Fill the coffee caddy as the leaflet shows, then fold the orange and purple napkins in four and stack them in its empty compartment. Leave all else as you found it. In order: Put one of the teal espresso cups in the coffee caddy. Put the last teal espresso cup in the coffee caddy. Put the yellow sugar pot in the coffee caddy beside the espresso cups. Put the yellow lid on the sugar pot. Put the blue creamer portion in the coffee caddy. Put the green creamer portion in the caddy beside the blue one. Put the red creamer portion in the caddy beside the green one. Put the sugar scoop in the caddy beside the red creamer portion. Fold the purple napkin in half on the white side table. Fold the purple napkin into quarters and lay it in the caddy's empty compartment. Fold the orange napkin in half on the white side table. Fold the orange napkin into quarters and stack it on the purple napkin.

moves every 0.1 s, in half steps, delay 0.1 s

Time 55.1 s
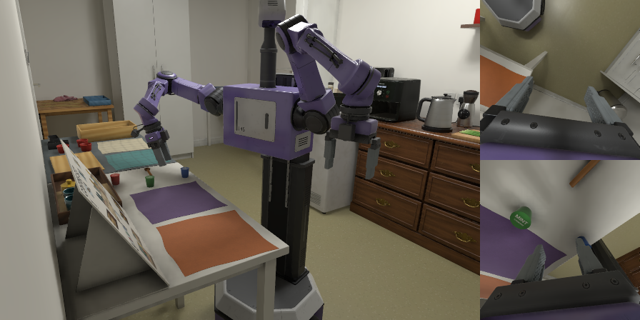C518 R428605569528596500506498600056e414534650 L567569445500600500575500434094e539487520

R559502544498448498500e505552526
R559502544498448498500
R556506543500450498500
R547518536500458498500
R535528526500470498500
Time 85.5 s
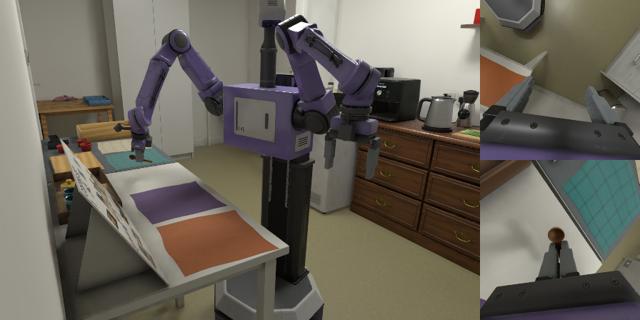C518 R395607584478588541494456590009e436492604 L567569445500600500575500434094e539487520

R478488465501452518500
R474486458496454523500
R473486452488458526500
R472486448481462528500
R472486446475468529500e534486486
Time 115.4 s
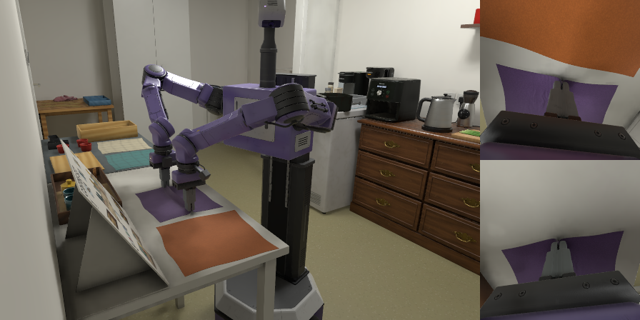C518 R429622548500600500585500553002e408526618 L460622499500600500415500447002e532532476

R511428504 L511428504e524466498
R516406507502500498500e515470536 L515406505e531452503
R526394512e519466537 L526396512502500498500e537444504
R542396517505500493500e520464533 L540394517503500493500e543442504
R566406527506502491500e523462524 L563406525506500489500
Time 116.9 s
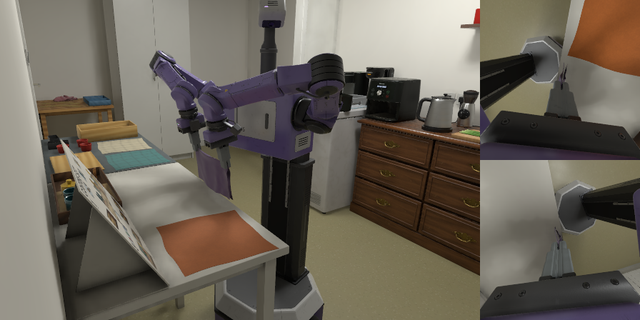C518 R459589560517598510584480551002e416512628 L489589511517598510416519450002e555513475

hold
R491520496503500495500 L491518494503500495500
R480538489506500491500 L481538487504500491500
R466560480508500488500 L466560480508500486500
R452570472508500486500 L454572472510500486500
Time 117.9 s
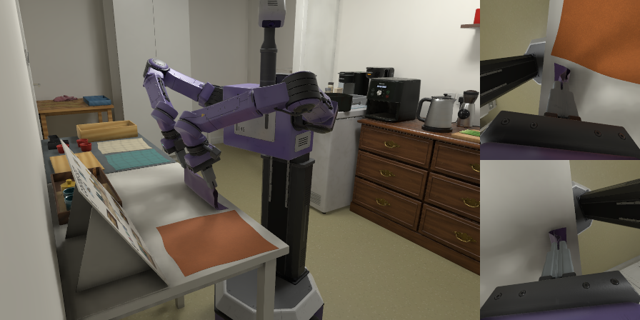C518 R448605553528594517581467549002e410521618 L477605504528594517419533452002e538525475

R439560464504500491500 L439560464504500491500
R443556467504500491500 L443554465504500491500
R448550469505500493500 L448550469505498493500
R454542472505500493500 L454542472505500493500
R461534476503500493514 L461534476503500495514
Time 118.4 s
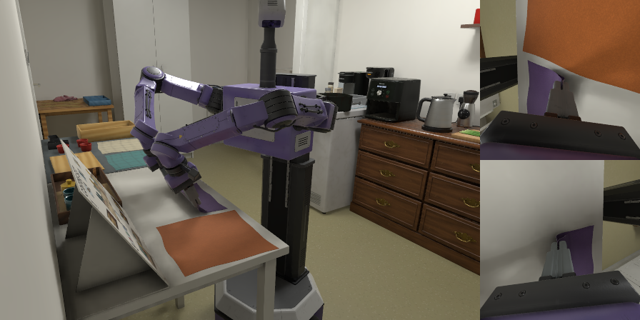C518 R435617546535591521578459547002e408529608 L465617497535591521422541453002e524537480

R475522484 L473522485
hold
L495504497500500500500
hold
hold
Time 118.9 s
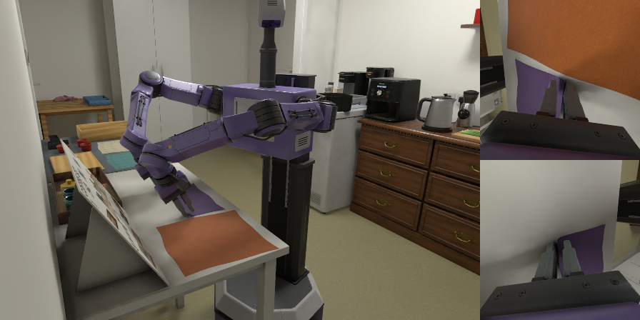C518 R430622543538590523577456547016e407532604 L460622494537590522423543454016e518543484

hold
hold
R486494490499500504500 L486494492498500502500
R471486483496500509500e500498500 L473486485496498509500
R459468475489494518500 L471468483489492516500e511476494
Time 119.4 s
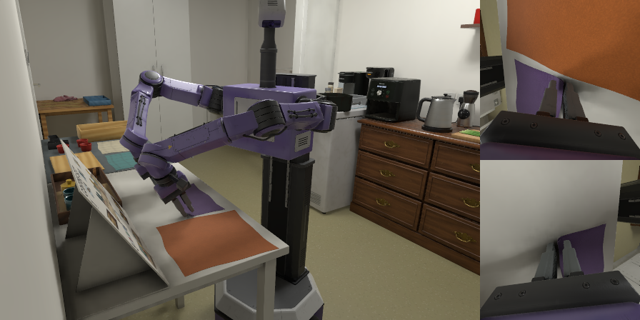C518 R429621542537590522577457547016e407532604 L459621493537590522422543454016e518544484

R457452473484486523500 L479450487482484524500e537448477
R461446474480476526500 L500444502478476526500e559430465
R469450477480468524500 L519448515480470526500e569426463
R481468483485474517500 L521464517487476517500e558456469
Le537490477
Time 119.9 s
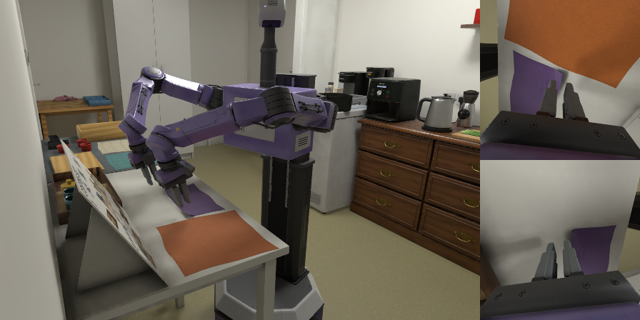C518 R421613537520597515575475561016e408528606 L457612492519597514424524439016e525534480

R493496495497492505534 L507492507498492502534e521512482
R492498491496484503500 L517496517496482503500
R493496485493470505500 L532494533495468505500
R502498475491458504500 L541494549496456509500
R511502470491452504500 L543496559498452511500
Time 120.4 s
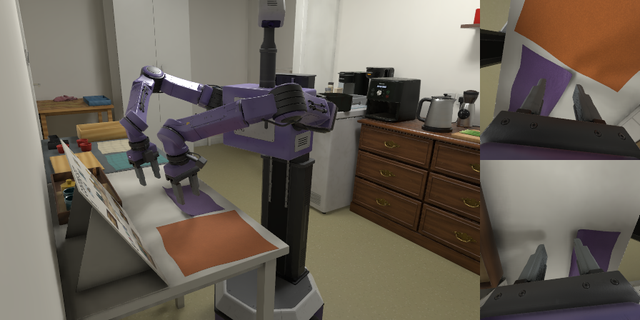C518 R420611535514598513567481572050e408527606 L461610496514598513433519428050e532532476

R518506466492450503500 L536498565500450512500
R524506463492450501500 L530500568500450514500
R529506466492450501500 L526502566500450514500e531466501
R533506468492448501500 L522502567499450514500e523468504
R537506471492448501500 L518504564499450514500e514462512
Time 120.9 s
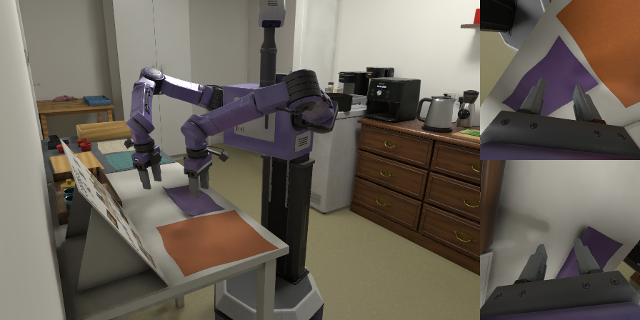C518 R424612528508599511538486592050e409529600 L468610509499599514461513409050e540523475

R542506472492450501500 L513504561499450514500e504456522
R544506476492450501500 L510506557497450517500e497448531
R549504479492450501500 L508506555497450517500
R550504483492450501500e501514484 L505506552495450517500
R552504487492450501500 L503506548493450516500
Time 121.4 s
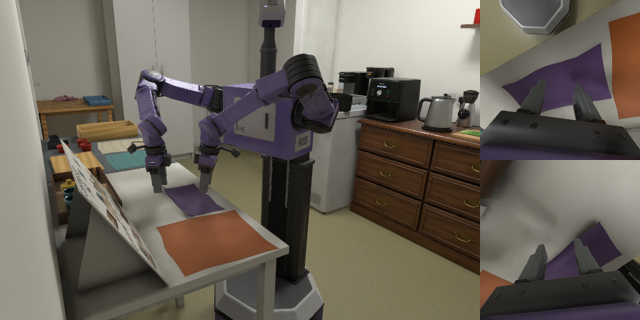C518 R432613522504600508503491600050e410530595 L470611521484598509494508400050e541514480

R555504490492450501500 L500506545493450516500
R556504494492450499500 L497506539491450516500e461434598
R559504498492450499500 L496506537491452516500e460440609
R557504502492450499500 L497506531489452516500e462448615
R554502505492454501500 L496506523489452516500e463460610
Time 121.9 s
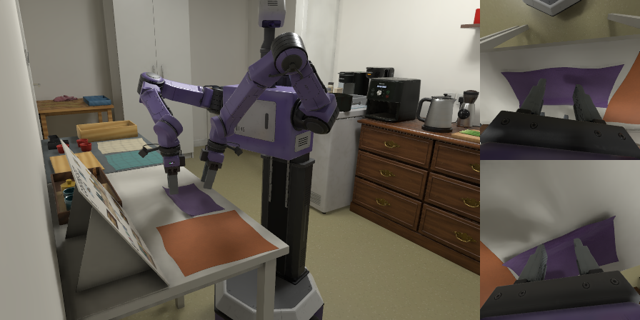C518 R444614521501600504468497595050e411532592 L470613530472596494528503404050e534500497

R548502508494462501500 L495504517489454516500e468470603
R534502506496474501500 L494502509492466514500e478482573
hold
hold
R502500500 L500500500
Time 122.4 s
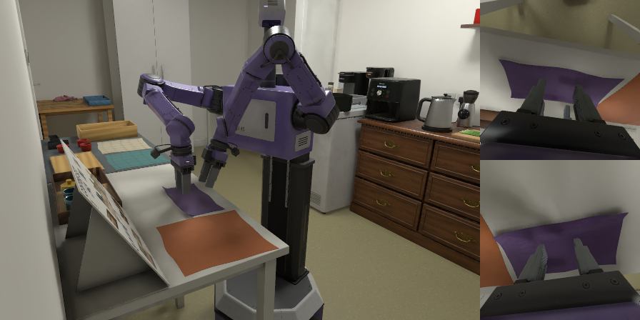C518 R451615522500600500449500586050e411533590 L469613532467592481550500414050e528494515

hold
hold
R502502502500502500506 L500518498498498498494
R504508501500504500500 L501536494e471522499
R508516501498506500500 L501548492e465534484
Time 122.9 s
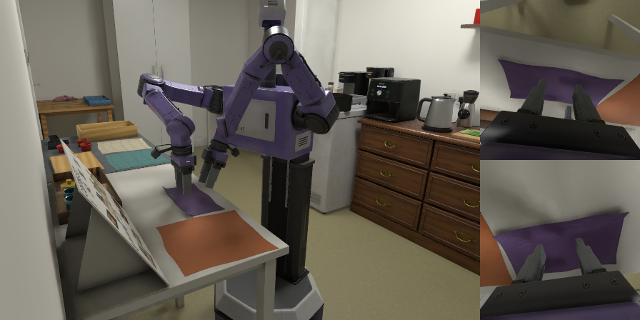C518 R451615522500600500449500586056e411533590 L469615532467592480551500414044e528494516

R511522502498506500500 L501546494498498500500e468540469
R508522501 L501538496e474538468
R506518501 L500528498e481532473
L500516500e489520482
R500506502
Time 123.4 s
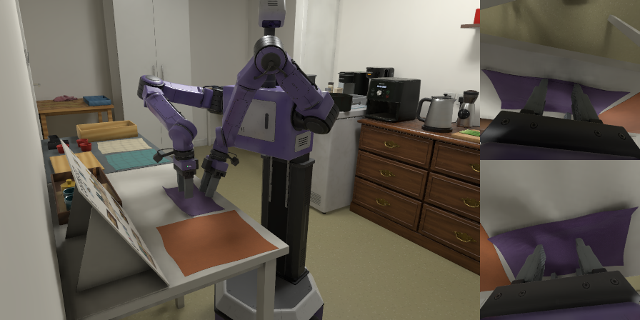C518 R453619522500600500451500587056e411535589 L469623531467592479552499415044e521501512

hold
hold
hold
L500498500
L500494500
L500492502
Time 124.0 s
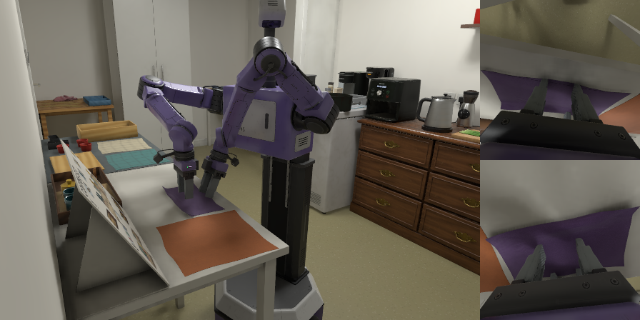C518 R453619522500600499451500587056e411535589 L469623531467592479552499415044e521503510

L502496502
L502504502
L502510500
hold
hold
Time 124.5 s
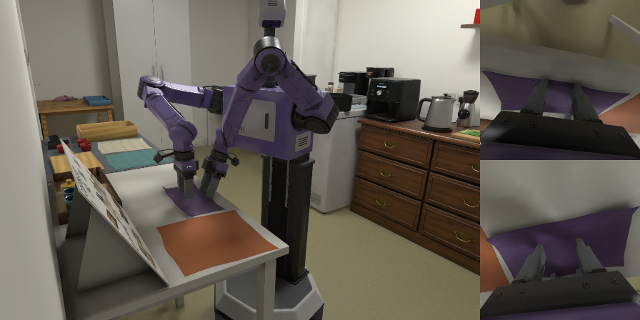C518 R453619522500600499451500587056e411535589 L469623531467592479552499415044e521502511

L500504500
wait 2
L500498500
L500494500
L502492502
L505496503
L505502503
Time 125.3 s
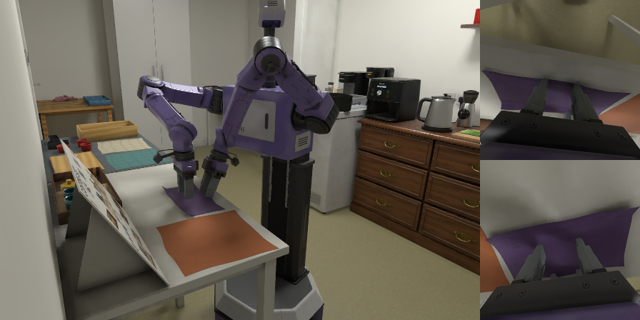C518 R453619522500600500451500587056e411535589 L469623531467592479552499415044e521502511

L504510501
L502510500
hold
hold
hold
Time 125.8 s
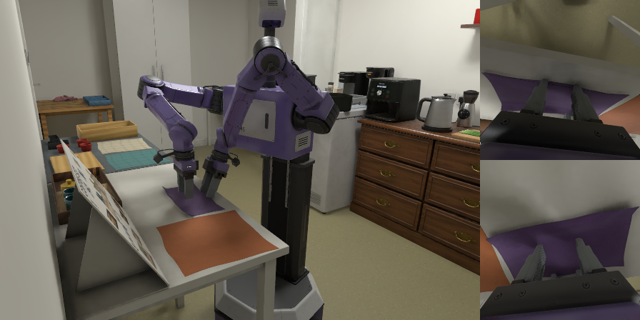C518 R453619522500600499451500587056e411535589 L470623532467592479552499415044e521502511

L500498500
L500494500
L502492502
L504494501
L505504503
L504510501
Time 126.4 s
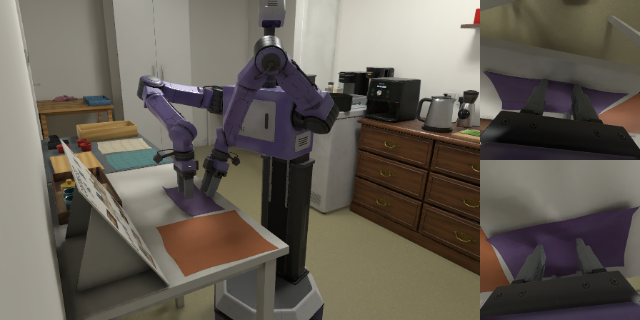C518 R453619522500600499451500587056e411535589 L470622532467592479552499415044e522502511

hold
L500506500
hold
hold
hold
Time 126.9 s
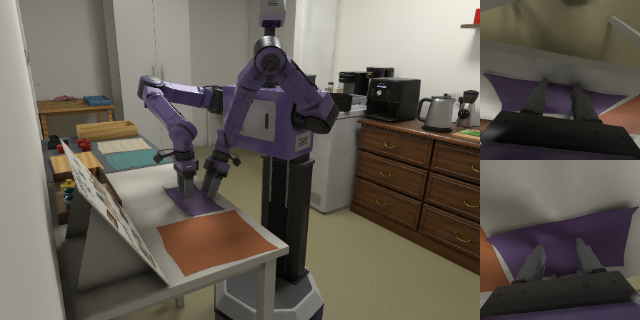C518 R453619522500600499451500587056e411535589 L470623532467592479552500415044e521502512

L498498498
L495492497
L489492494
L482496491500500500500
L484504491
L491510494
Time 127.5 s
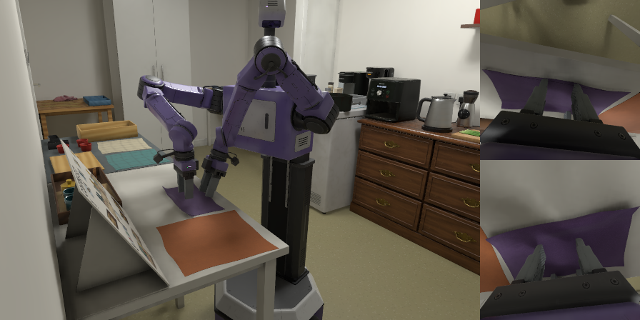C518 R453619522500600499451500587056e411535589 L469622531467592479552499415044e521502511

L495508497
L500506498
hold
hold
L500506498500500500490
hold
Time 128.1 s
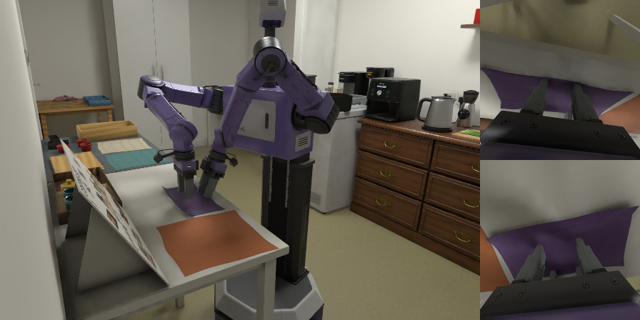C518 R453619522500600499451500587056e411535589 L468623531467592480552500415044e521503511

L500508498
L500508498500498498497
hold
hold
L500508498500500500490
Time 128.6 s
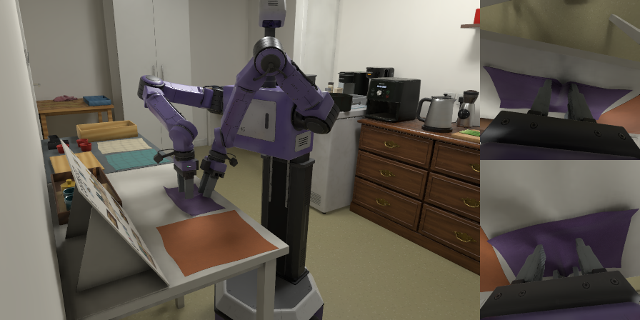C518 R453619522500600499451500587056e411535589 L468623531467592479552500415031e521503511

L500506498
L502506498500500500490
hold
L500506498500500500494
L500506498500500500494
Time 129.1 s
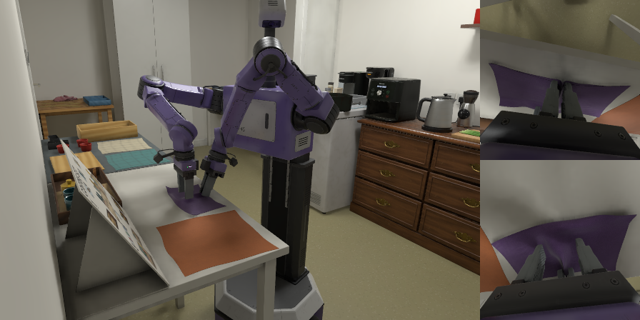C518 R453619522500600499451500587056e411535589 L468623531467592480552500415012e521503511

L500506500
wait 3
L500504500
L500496500
R500502498 L500486500
R495510497 L500472500e519486491
R493518495 L502464500e525482490
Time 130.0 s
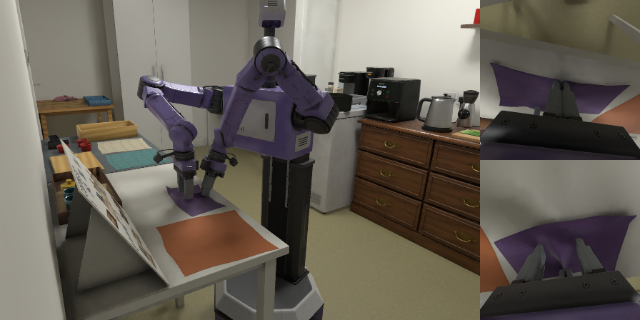C518 R453619522500600499451500587056e411535589 L468622531467592480552500415004e521502511

R493516497 L502472500
R495510497
hold
hold
hold
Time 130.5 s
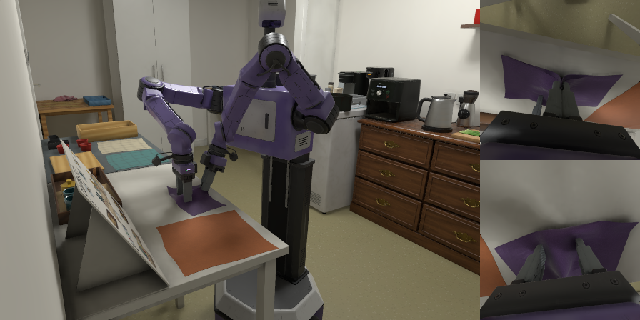C518 R452622521500600500451500587056e411537589 L468618530467592480552500415004e525500509

R500500500
R500504500
R500510500
R500514500
R500514500
R500510500500500500490
R500508500500500500490
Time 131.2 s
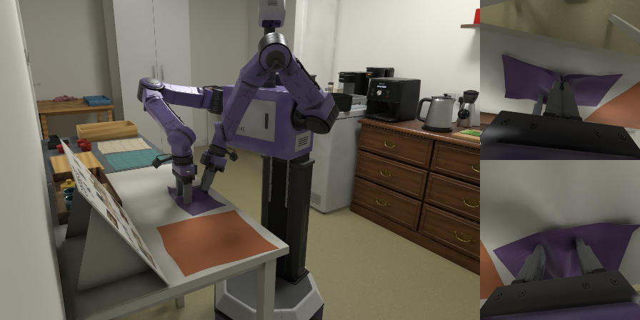C518 R452623521500600500451500587056e411537588 L468618530467592480552500415004e525500509

R500504500500500500490
R500502500500500500490
R500502500500500500490
R500502500500500500490
R500502500500500500490
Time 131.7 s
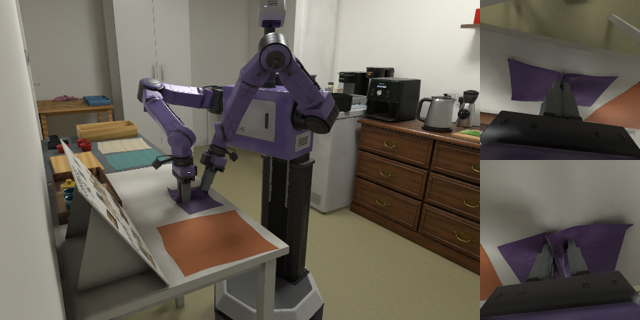C518 R452624521500600500451500587029e411538588 L468618531467592480552500415004e524500509

R500502500500500500490
R500502500500500500490
R500502500500500500492
R500492502500500500493
R500474502500500500493
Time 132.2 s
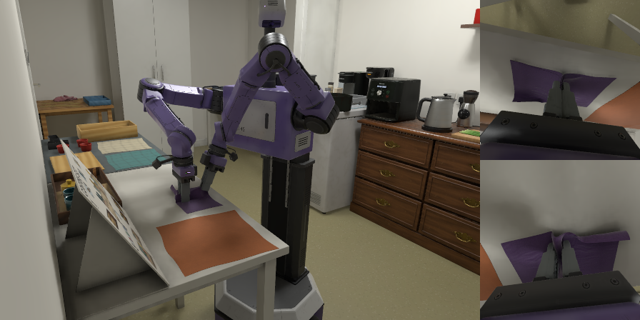C518 R452624521500600500451500587014e411538588 L468618530467592480552500415004e524500509

R500466502500500500494
R500472500
R500484500
hold
hold
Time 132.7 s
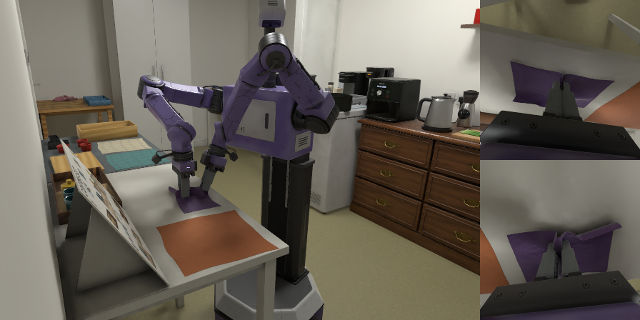C518 R452619522500600500451500587013e411535589 L468618531467592480552500415004e525500509

hold
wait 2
R500510500e498514498
R500518500500500500540
R500518500500500498540
R500512500500500500522
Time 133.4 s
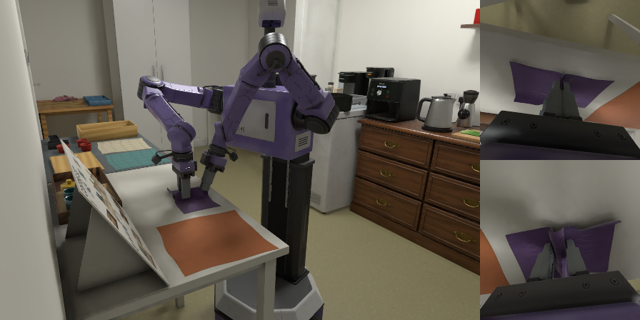C518 R452620522500600500451500587042e411536589 L468618530467592480552500415004e525500509

hold
hold
hold
hold
R500506500
R500512500
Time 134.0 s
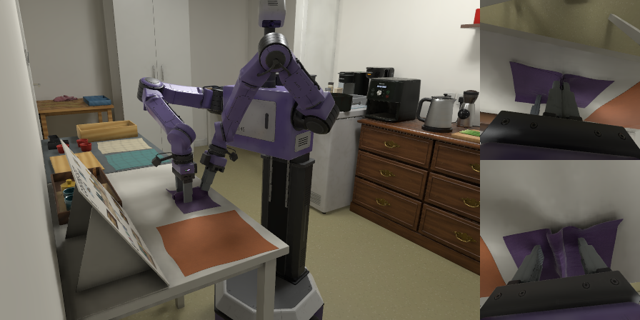C518 R452622521500600500451500587064e411537589 L468618530467592480552500415004e525500509

R500516500
R500514500500500500476
R500510500
R500506500500500500467
hold
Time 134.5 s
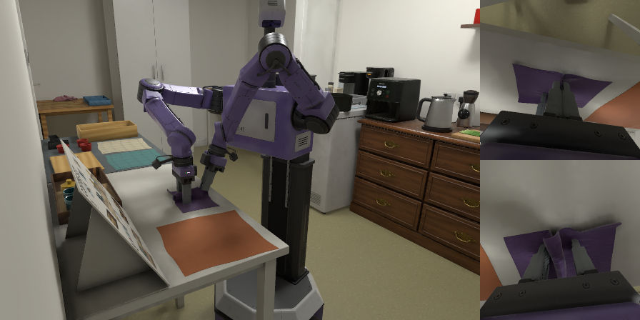C518 R451624521500600500451500587040e411538588 L468618530467592480552500415004e525500509

R500504500500500500490
R500504500500500500490
R500504502500500500492
R500504502500500500492
hold
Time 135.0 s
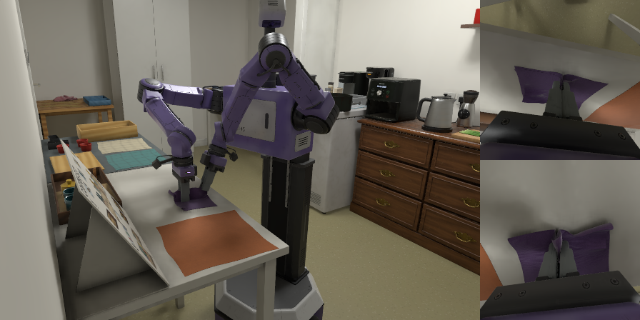C518 R452624521500600499451500587009e411538588 L468618530467592480552500415004e524500509

hold
R500502500
R500484500
R500466500
R500464500
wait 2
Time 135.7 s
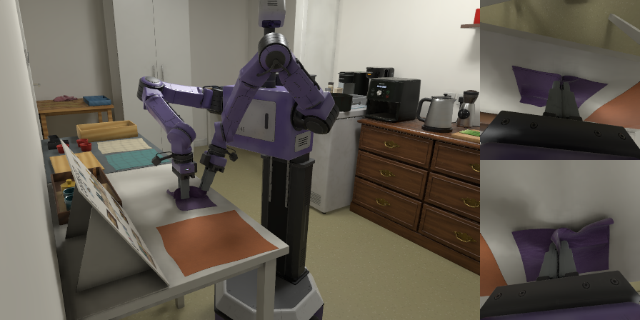C518 R452620521500600499451500587007e411536589 L468618530467592480552500415004e525500509

hold
hold
R496478501500502500500 L498478500500506498500
R492454503500506500500e497480519 L496454501500514498500
R487420504500512500500e499464529 L492422499500520500500
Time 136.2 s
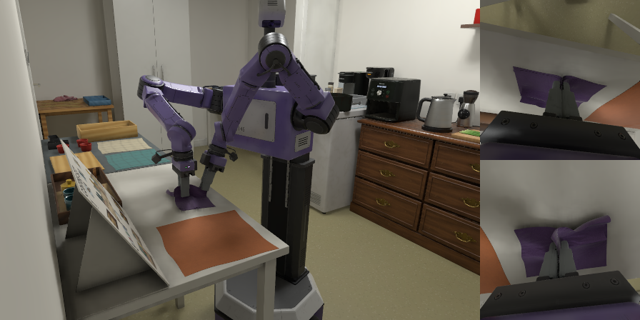C518 R452619521500600500451500587007e411535589 L468617530467592480552500414004e525499509

R483400509500518500500e500454536 L490404500500524500500
R472394513500528500500 L481398497500530500500
R463400519500538500500 L471404497500538500500e561504434
R451418523502546500500 L462420495500546500500e545522431
R447436524502550498500 L456438494500550500500e528536432
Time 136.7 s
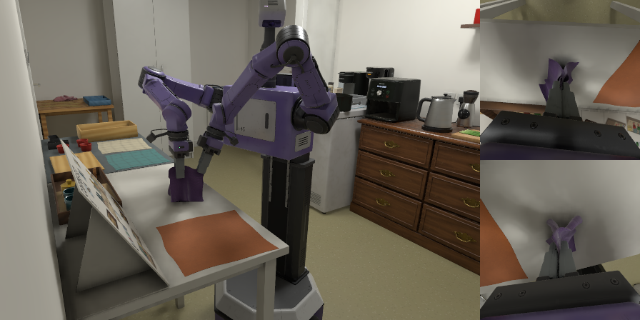C518 R447601523499600499464501593007e411526597 L465599530463592486536500407004e538496500

R444452526502550500500 L452452492500550500500e513544437
R444460526500552500500 L450462493500550500500e502550443
R446466528500552500500 L448468493500550500500e493554450
R448468528500552500500 L448470493500552500500e488556457
R448470528502550500500 L446472493500552500500e483556462
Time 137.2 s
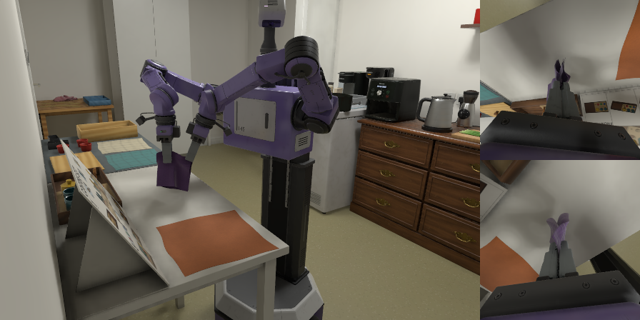C518 R437590529500600499499501600007e411520608 L455589529461592499501500400004e541504488

R450470527502550500500 L446472493500552500500e478554469
R452470527502550500500 L444472494500550500500e471554477
R454472527500550500500 L444472496500550500500e467552484
R458474524500546500500 L449474497500546500500e466548490
R465478520500538500500 L455478498500540500500e469540495
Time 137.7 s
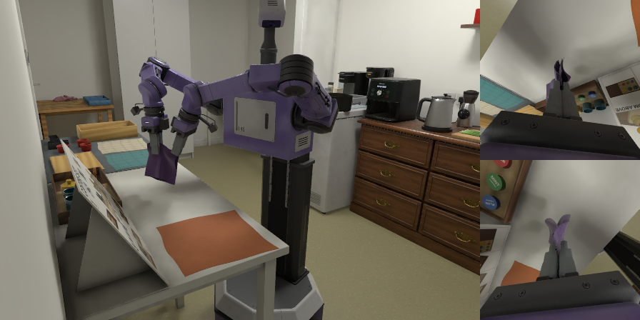C518 R427584534500600500534500594007e412518616 L444583528464592513466500406004e536515482

R476484512500526500500 L471484497500526502500
L486492499
hold
hold
R500498500502500502500
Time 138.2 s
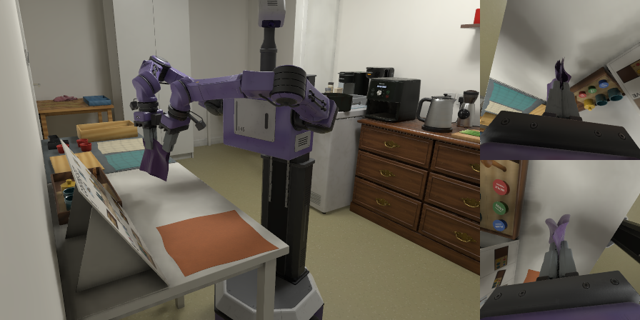C518 R422581537500600499551501586007e412517620 L438580528466592520450500414004e532520481

hold
R500500500
R500500500500500500500
hold
L500500500
B502500496
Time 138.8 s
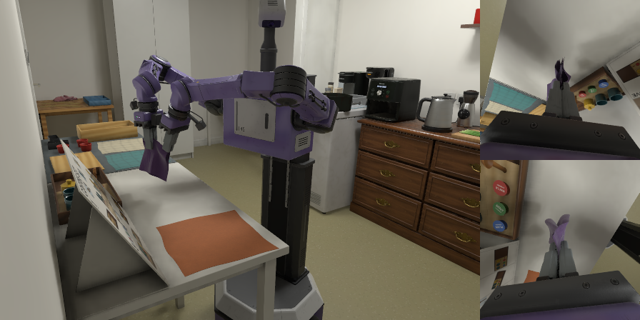C518 R422581537500600500551500586007e412517620 L438580528466592520450500414004e532520481

B509500485
R500500500 B518500470
R496502501 B526499455
L494504499 B533498442
L496502503500502498500 B539498433
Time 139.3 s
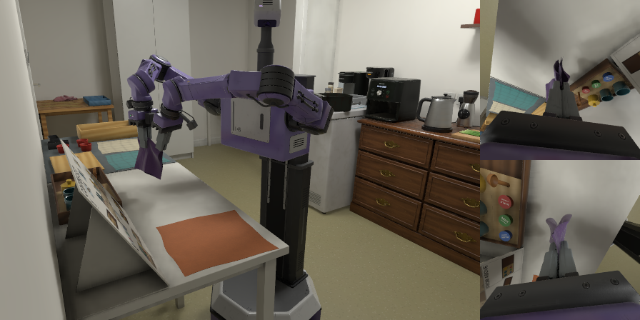C518 R414581541499600500557500582007e410517624 L429580530467592522443499418004e519520477

B542497430
B543497427
B543497427
B540497432
B536498439
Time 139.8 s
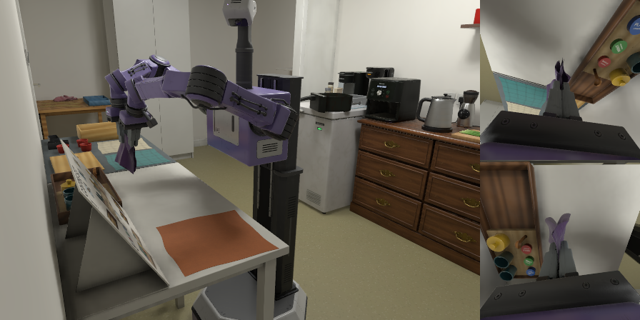C518 R389581559500600500577500564007e407517641 L401580545475592530423500436004e473520470

B530498451
B523499463
B514499476
L504498497
R504496497
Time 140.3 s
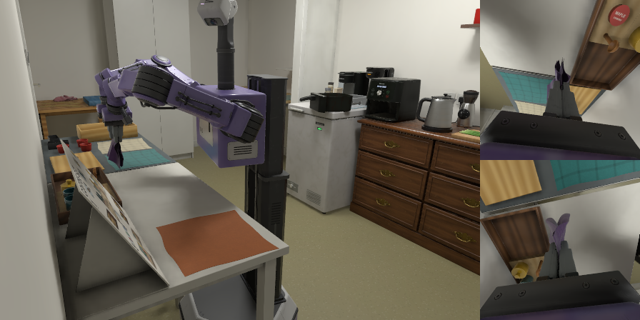C518 R375581575500600500586500550007e408517652 L384580559481592534413500450004e444520472

hold
hold
L498502498500498500500
R498502500
hold
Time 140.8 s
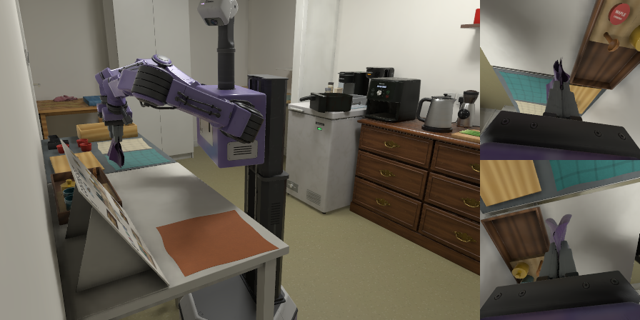C518 R375581575500600500587500550007e408517651 L385580559480592534413500450004e444520472

L502498500
hold
hold
hold
hold
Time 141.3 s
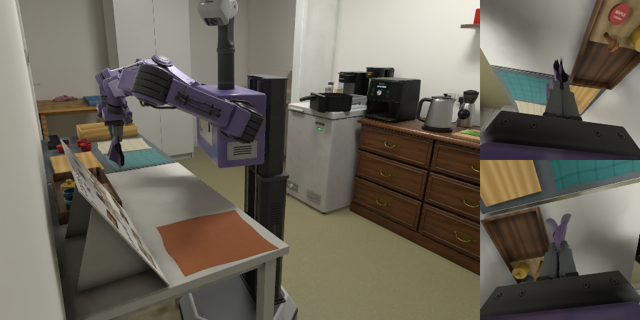C518 R375581575500600500587500550007e408517651 L384580559480592534414500449004e444520472

hold
hold
hold
hold
hold
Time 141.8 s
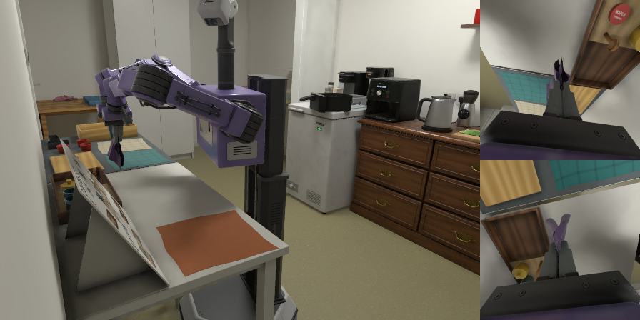C518 R375581575500600500587500550007e408517651 L384580559480592534414500449004e444520472

hold
R498502498 L498502498
R489516494503500495500 L489518494503500495500
R475536486506500491500 L475536486506500491500
R455556474509500484500 L453556474509500484500
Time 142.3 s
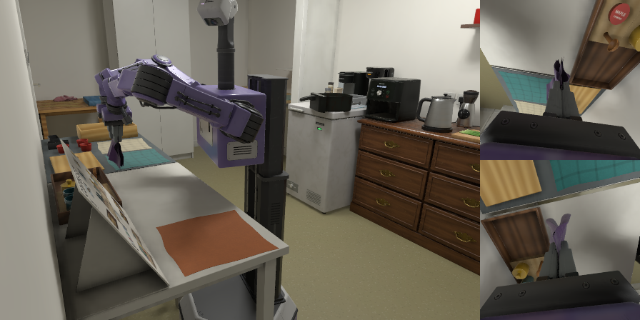C518 R375582574500600500587500550007e407517651 L384580559480592534414500449004e443521472

R434570463511500480500 L434570463511500480500
R421570455511500480500 L419572454511500480500e466584512
R414568450509500482500 L414568448511500482500
R416562450506498489500 L416560448
R420558451e466556411 L422558451
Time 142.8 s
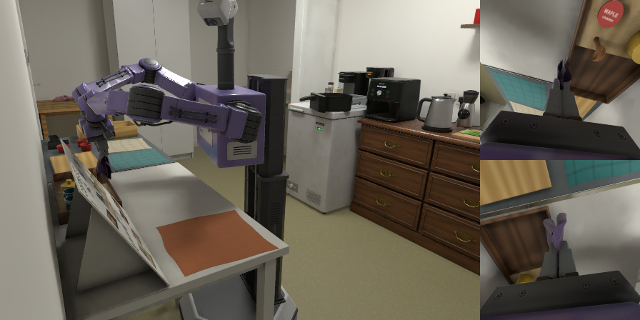C518 R362594567513599508586485549007e397521633 L371593552492591540415515450004e438534473

R427556454498500502500 L427558456498500502500
R429558458496500509500 L432560459495500507500
R434560461493500516500 L434560461492500514500
R439560464489500518500 L441560464489500518500
R443560467487500521500 L445558467487500521500
